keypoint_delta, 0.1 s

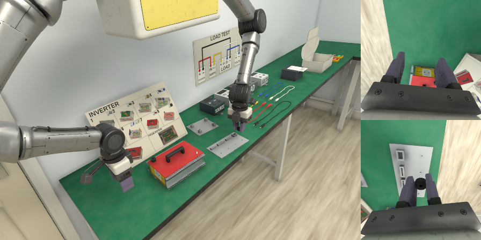R 214 605 893, 1 100 0, 79 -1 -61, 21. L -243 536 539, 1 100 1, -64 0 77, 60. Base. Camera 694, -5 52 86, 100 10 0

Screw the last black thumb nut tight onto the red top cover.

R464477478497499482500500518 L499500500501499499501499499 B500500500
